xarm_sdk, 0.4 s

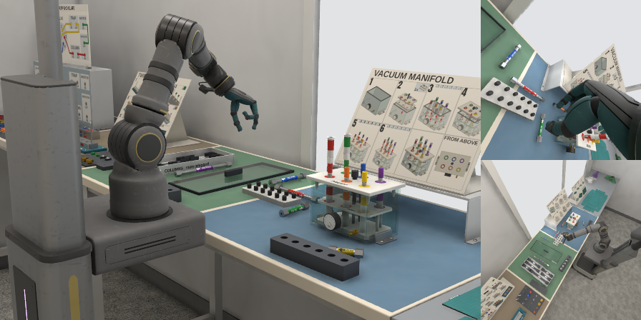R 501 151 220, -4 -25 -97, 92 -38 6, 17, tips 13 18 104, 13 60 105, 6 36 62. Base. Camera -653 -1241 553, 61 76 -23, 78 -63 0
arm.set_servo_cartesian([501.1, 151.4, 220.4, 176.4, 14.2, 66.6])
arm.set_gripper_position(179)
arm.move_thumb(12.7, 18.4, 104.3)
arm.move_index(13.2, 59.6, 105.2)
arm.move_middle(5.5, 36.4, 62.0)
base.move(0.0, 0.0, 0.0)

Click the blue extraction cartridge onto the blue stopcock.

arm.set_servo_cartesian([430.6, 269.9, 190.7, 176.5, 14.2, 70.4])
arm.set_gripper_position(187)
arm.move_thumb(12.8, 18.2, 104.3)
arm.move_middle(5.5, 36.4, 62.2)
